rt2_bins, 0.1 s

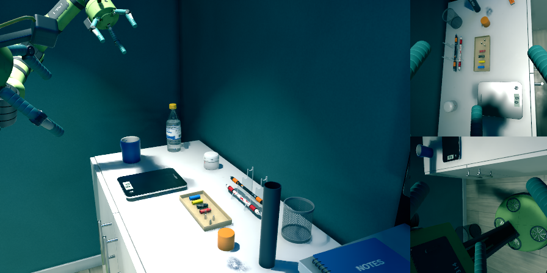R 444 -27 1230, -3 74 -68, 91 -26 -32, 102. L 245 506 1290, 70 -32 -64, -42 -91 0, 102. Camera 818 -381 1355, -32 89 -33, 94 34 0

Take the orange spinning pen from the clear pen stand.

0 128 128 128 128 128 128 0 128 128 128 128 128 128 8
